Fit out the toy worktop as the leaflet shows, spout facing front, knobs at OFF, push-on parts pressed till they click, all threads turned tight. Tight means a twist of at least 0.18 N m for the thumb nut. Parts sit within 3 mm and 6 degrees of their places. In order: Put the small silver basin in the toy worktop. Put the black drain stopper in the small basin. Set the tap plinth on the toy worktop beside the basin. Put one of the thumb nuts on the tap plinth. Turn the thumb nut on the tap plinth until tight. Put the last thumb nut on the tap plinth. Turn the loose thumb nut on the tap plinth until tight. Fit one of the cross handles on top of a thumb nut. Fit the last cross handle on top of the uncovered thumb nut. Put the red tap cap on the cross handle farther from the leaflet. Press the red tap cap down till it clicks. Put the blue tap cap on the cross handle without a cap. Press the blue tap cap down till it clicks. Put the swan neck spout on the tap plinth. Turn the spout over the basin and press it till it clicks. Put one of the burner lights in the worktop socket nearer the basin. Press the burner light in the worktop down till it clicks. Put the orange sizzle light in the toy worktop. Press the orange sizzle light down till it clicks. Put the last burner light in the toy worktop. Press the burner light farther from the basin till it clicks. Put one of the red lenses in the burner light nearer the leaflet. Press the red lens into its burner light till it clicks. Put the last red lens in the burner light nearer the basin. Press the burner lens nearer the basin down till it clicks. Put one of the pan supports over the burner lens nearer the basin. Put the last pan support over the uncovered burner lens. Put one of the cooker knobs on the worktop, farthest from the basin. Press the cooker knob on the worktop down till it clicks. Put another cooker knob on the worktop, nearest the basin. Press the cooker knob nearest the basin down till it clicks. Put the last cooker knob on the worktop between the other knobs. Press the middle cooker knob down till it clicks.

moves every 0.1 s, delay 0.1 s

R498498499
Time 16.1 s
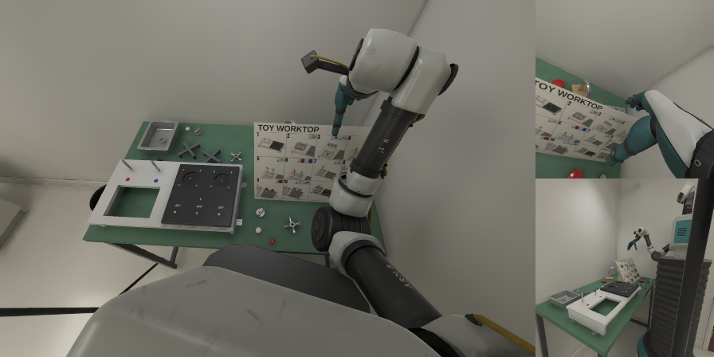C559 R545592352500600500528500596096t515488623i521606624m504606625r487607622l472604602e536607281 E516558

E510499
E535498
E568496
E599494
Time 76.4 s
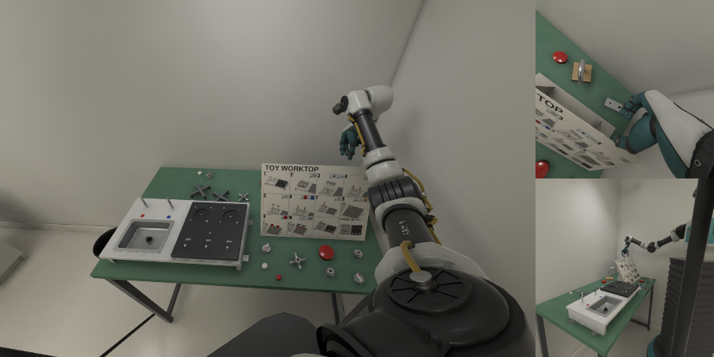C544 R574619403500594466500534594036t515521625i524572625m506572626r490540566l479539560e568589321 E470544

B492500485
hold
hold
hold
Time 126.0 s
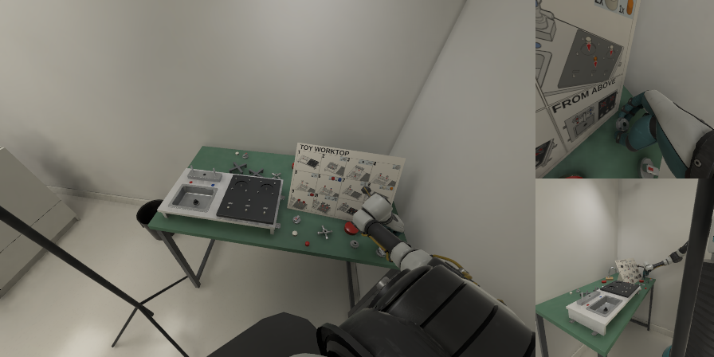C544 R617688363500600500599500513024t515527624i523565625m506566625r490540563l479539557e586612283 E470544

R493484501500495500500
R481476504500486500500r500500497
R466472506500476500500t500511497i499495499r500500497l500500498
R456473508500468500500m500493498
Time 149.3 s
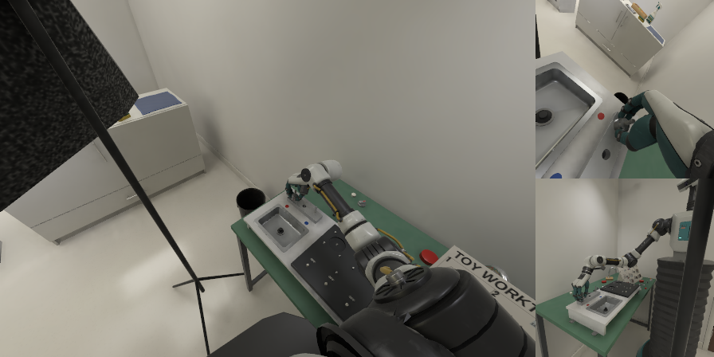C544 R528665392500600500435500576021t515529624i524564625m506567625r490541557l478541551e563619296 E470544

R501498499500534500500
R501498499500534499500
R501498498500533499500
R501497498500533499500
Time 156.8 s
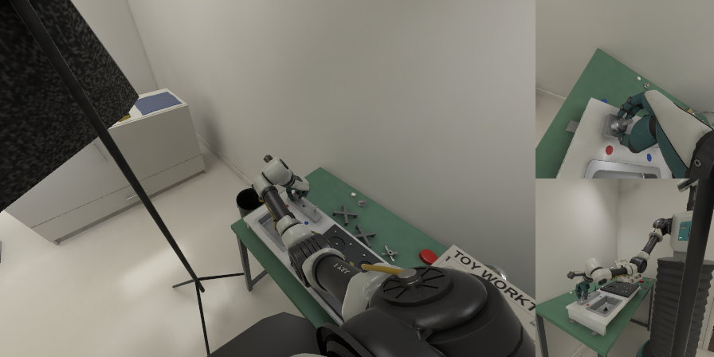C544 R528665393500600499589500545028t507525623i526568625m507568625r490543556l478541551e525620303 E470544

Rt508480500i498514500m500516500r500500505l501498505
Rt506490500i498508500m500508500r500499504l501499504
Rt503500501r500499507l501498504
Rt501504501i499500500l500499504
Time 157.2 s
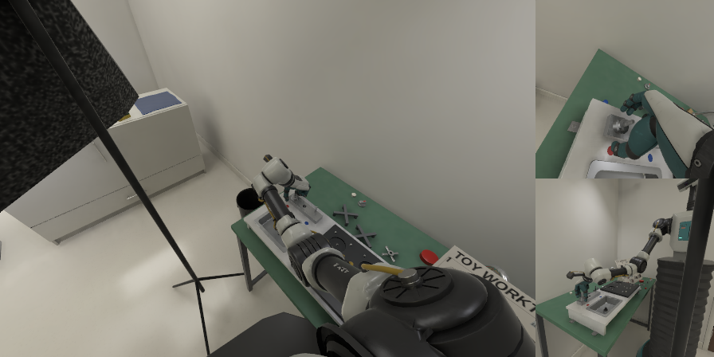C544 R528665393500600499589500545058t515509624i525581625m507582625r490541561l479539556e525620303 E470544

Rr500499505l500500504
Rr500500502
R499496499
R499492498
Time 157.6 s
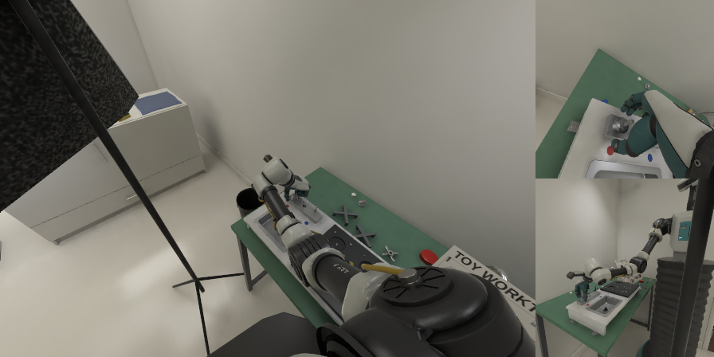C544 R528665393500600499589500545055t515512624i524581625m507582625r490540566l478539559e525620303 E470544

R499487498
R500481498
R500477499
R500474499
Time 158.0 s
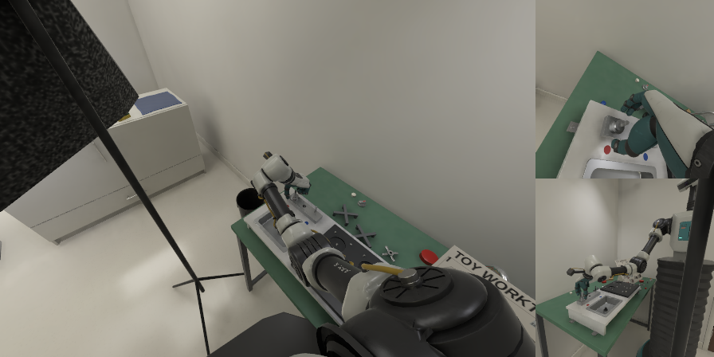C544 R528659392500600499589500545055t515512624i524581625m507582625r490541566l478539559e526619303 E470544

R500474495
R501473487
R501475477
R501479468
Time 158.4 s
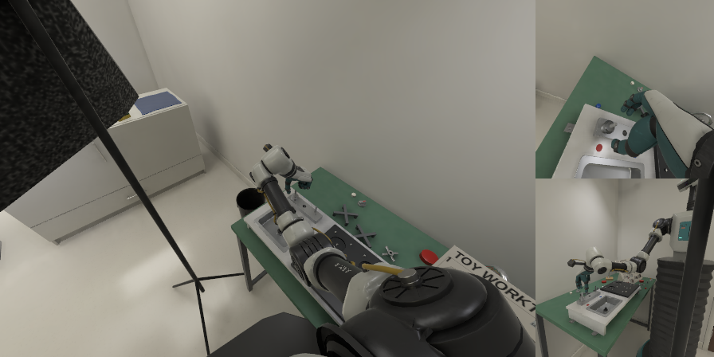C544 R529650388500600499589500545055t515512624i524581625m507582625r490541566l478539559e527621301 E470544

R501484467
R501488472
R501492481
R500496491
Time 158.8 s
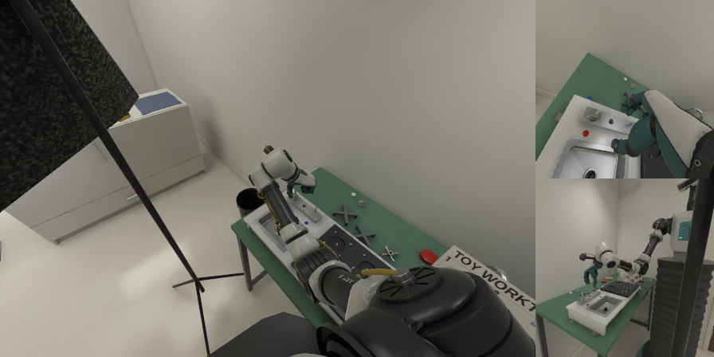C544 R529645378500600500589500545055t515512624i524581625m507582625r490541566l478539559e530625295 E470544

hold
R499498499
R499498499
hold
hold
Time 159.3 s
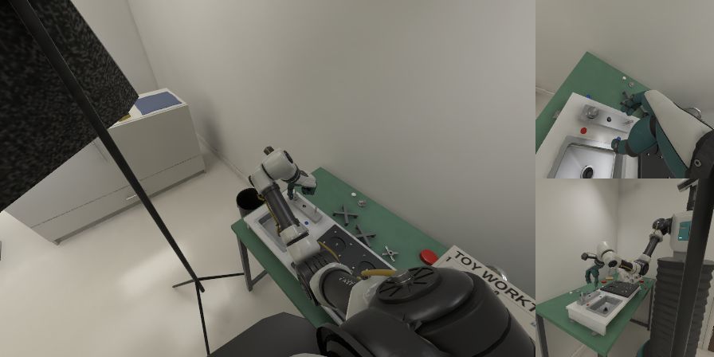C544 R529645378500600499589500545055t515512624i524581625m507582625r490541566l478539559e530625295 E470544

R499498499
hold
R499498499
R499498499
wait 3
B498501496
B494503487
B489506476
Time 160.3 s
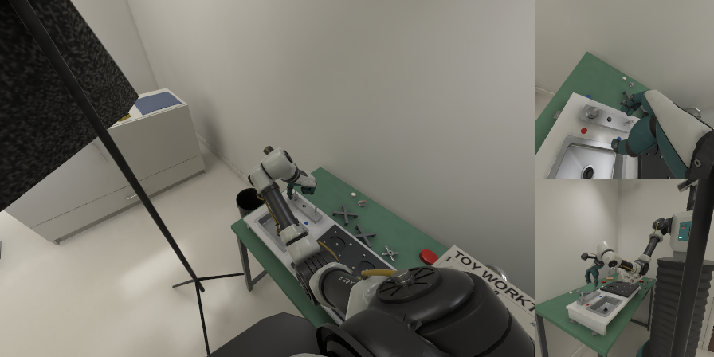C544 R529645377500600499589500545055t515512624i524581625m507582625r490541566l478539559e530625294 E470544

B484508465
B478511455
B474514446
B471516438
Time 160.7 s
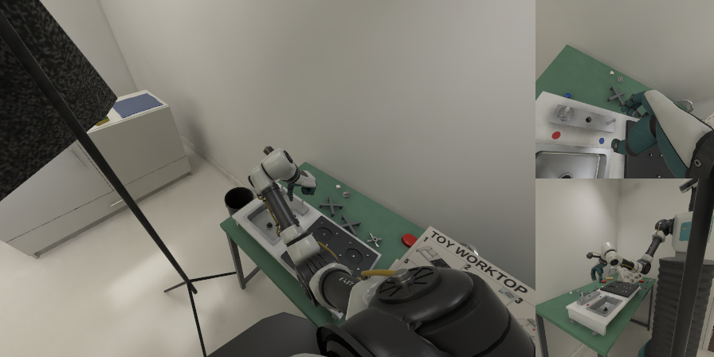C544 R529645377500600499589501545055t515512624i524581625m507582625r490541566l478539559e531625291 E470544

B468518431
B466519425
B464521420
B463521419
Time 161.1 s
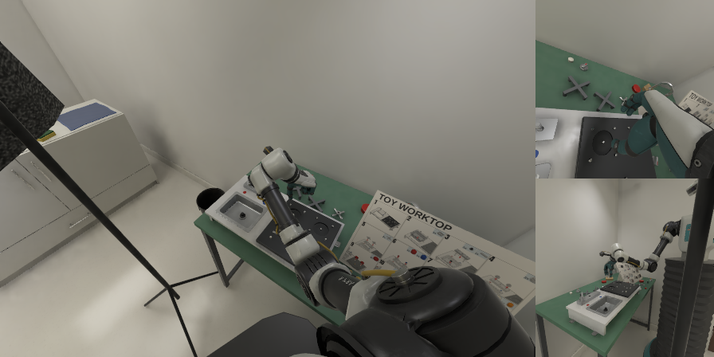C544 R529645377500600499589501545055t515512624i524581625m507582625r490541566l478539559e531625291 E470544

B463521419
B462522417
B464521420
B465520424
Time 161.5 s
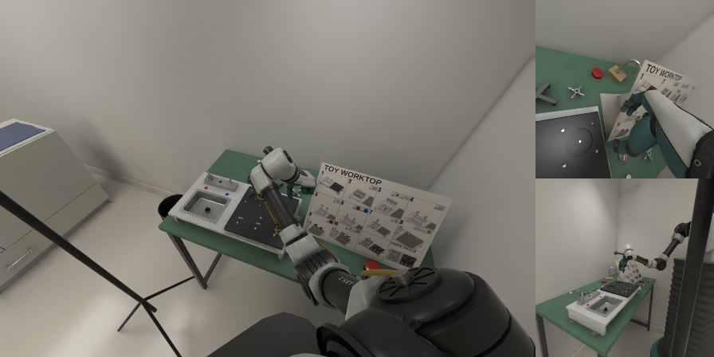C544 R528645378500600499589501545055t515512624i524581625m507582625r490541566l478539559e531625292 E470544

B468518430
B471516437
B474514443
B478512452
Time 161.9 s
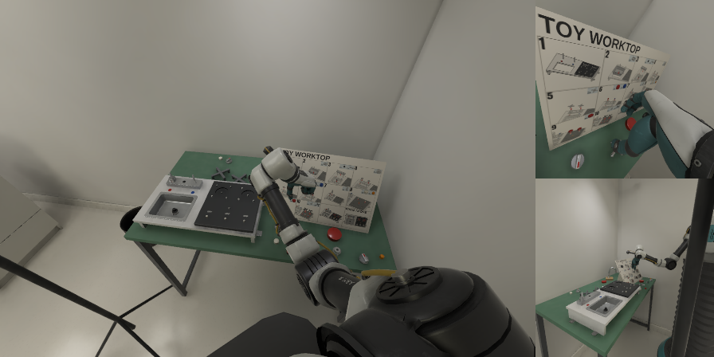C544 R529645378500600499589501545055t515512624i524581625m507582625r490541566l478539559e531625294 E470544

B482510462
B487507473
B492504483
hold
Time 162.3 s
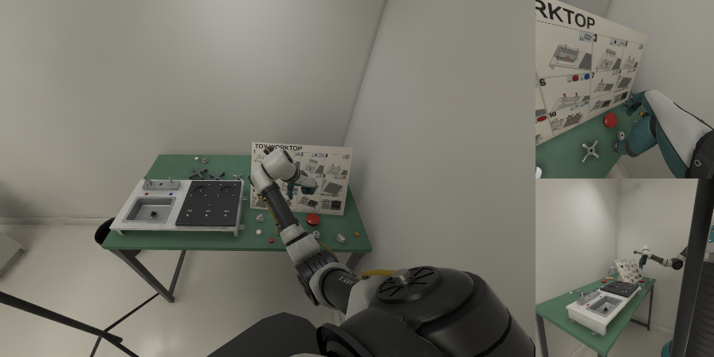C544 R529645378500600499589501545055t515512624i524581625m507582625r490541566l478539559e530625296 E470544

hold
hold
hold
hold
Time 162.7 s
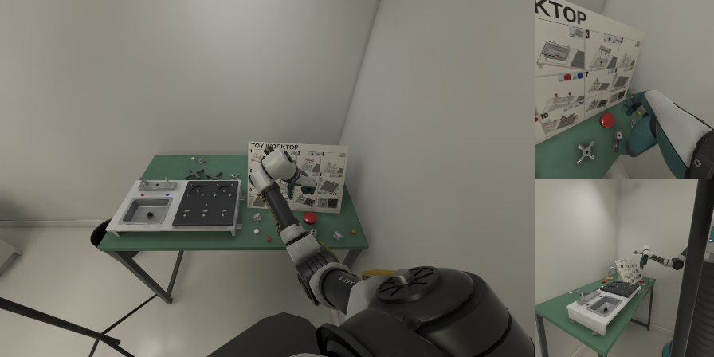C544 R529645378500600499589501545055t515512624i524581625m507582625r490541566l478539559e530625295 E470544

hold
hold
hold
hold
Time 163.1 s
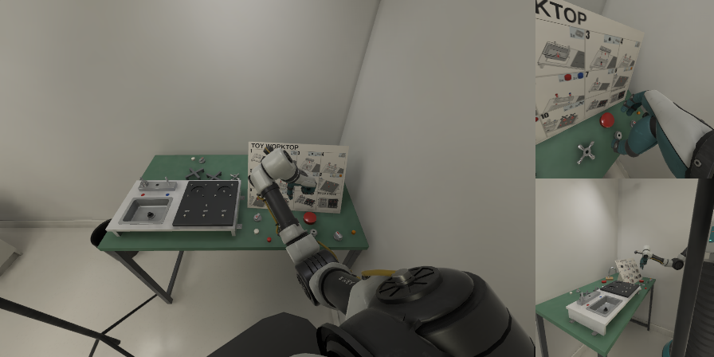C544 R529645378500600499589500545055t515512624i524581625m507582625r490541566l478539559e529625295 E470544

hold
R505507494500497500500
R512516489500493500500
R519527482500489500500
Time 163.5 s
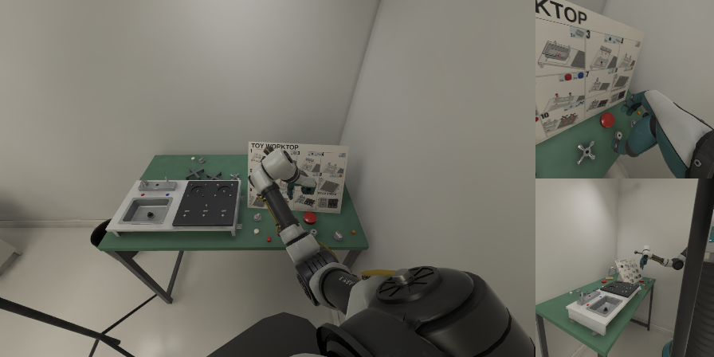C544 R530647377500600499588501547055t515512624i524581625m507582625r490541566l478539559e533627292 E470544

R523532480501487500500
R525536477501486500500
R526537478501486500500
R524537479500486500500
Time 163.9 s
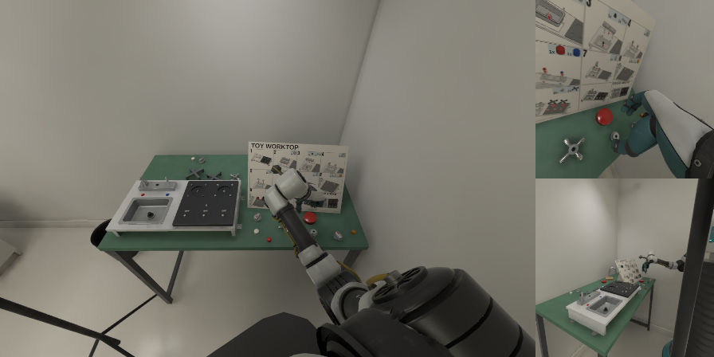C544 R539660369500600500579500562055t515512624i524581625m507582625r490541566l478539559e548632279 E470544

R521537482500487500500
R514532487501490500500
R507525493501494500500
R501514497
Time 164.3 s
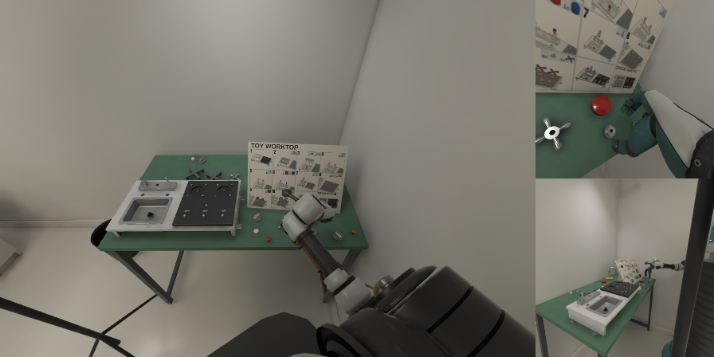C544 R546674364500600500568500573055t515512624i524581625m507582625r490541566l478539559e558632269 E470544

R499504499
hold
hold
R499511500t500505500i500495500m499495500
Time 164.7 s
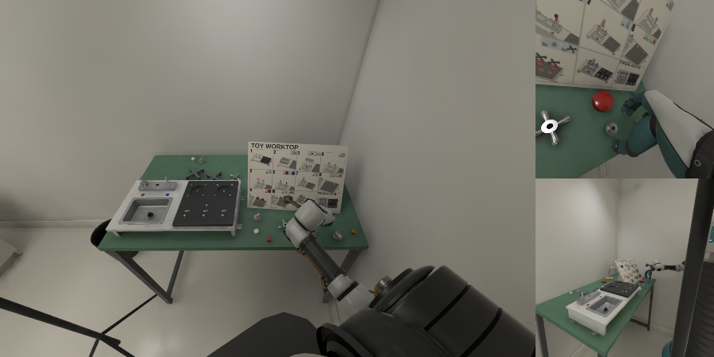C544 R546677363500600500567500574055t515512624i524581625m507582625r490541566l478539559e559632269 E470544

R499522499
R499526499i500495500m500495500
R499520500t500505500m500498500
R499513500t501521496i499490499m500491498r500500498l501500498
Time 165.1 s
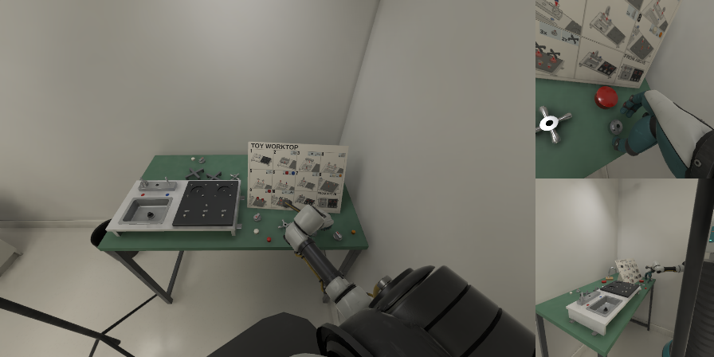C544 R546685363500600500567500574045t515516625i524576625m506577625r490541566l478539559e556633268 E470544

R499508500t500507499i500496500m500496500r500499500l501500500
Rt500496500i500502500m500501500r500500501
Rt500488501l500500501
Rt500492501
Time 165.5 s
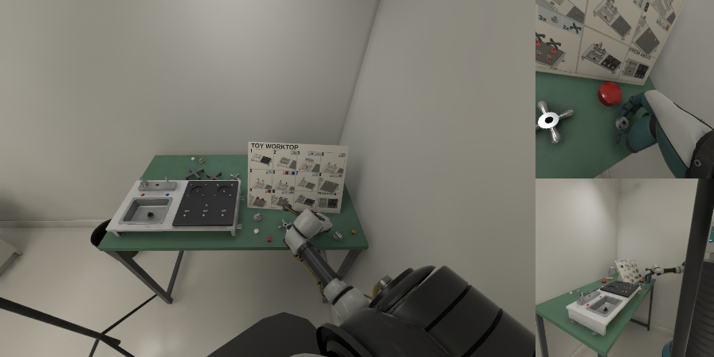C544 R546688363500600500567500574036t515523624i524573625m506574625r490540566l479539559e555633268 E470544

hold
hold
Rt500506500i500495500m500496500
Rt500506500
Rm500496500
